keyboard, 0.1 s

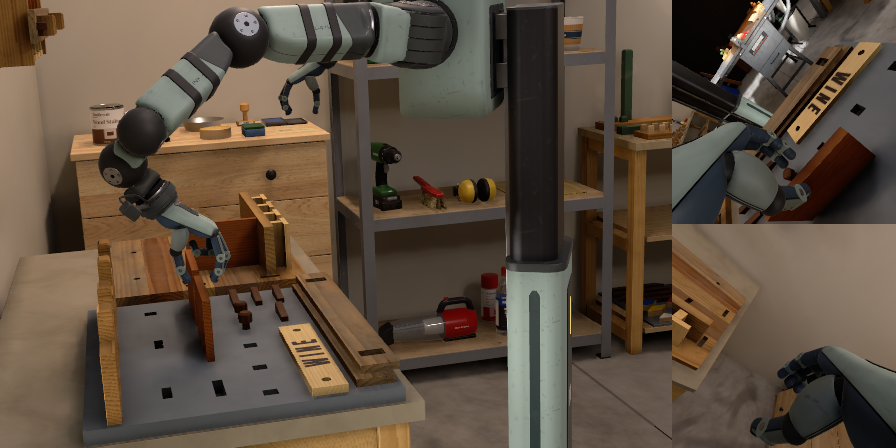R -93 266 2295, -1 100 0, -99 -1 12, 50, tips 13 8 105, 18 71 106, 3 71 105, -10 72 102. L -224 406 1431, 0 100 1, -97 0 -23, 28, tips 13 -19 104, 20 -60 105, 5 -60 105, -8 -34 55. Base. Camera 540, -1 23 97, 100 5 0

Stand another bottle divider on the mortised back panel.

L> d1 w1
